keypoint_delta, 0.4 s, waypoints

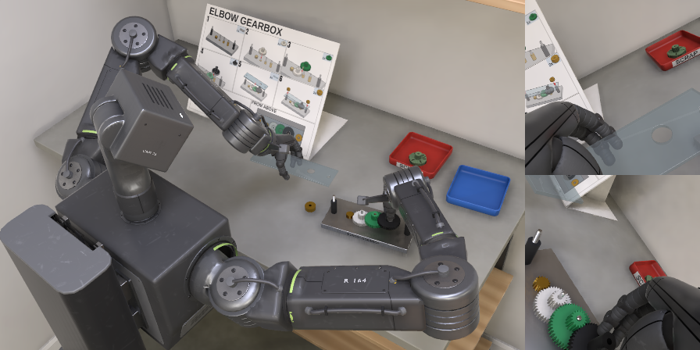R 193 994 908, -1 100 1, 11 0 99, 9, tips 13 28 104, 20 50 105, 5 49 105, -9 36 47, -18 35 42. L -14 956 1029, 20 97 -10, -45 0 -90, 35, tips 12 -12 104, 20 -64 105, 6 -56 105, -9 -36 47, -18 -35 43. Base. Camera 1909, -6 69 73, 100 8 0

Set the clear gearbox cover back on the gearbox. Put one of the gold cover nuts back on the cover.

R501486499499500494501500507t500497500i500503500m500503500r500500500l500500500 L500500500507500513494500487t500489499i499505499m500505498r500500500l500500500 B500500500
